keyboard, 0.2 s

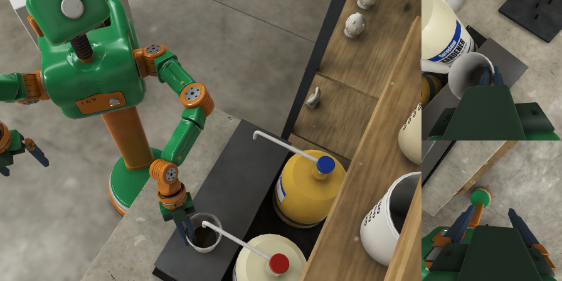R -436 854 342, 0 100 0, -96 0 -27, 80. L -54 1050 211, 25 81 -54, -95 9 -30, 9. Camera 1252, 0 90 43, 100 0 0

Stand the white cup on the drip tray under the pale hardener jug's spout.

R> w1 L> a1 f5 s1 x3
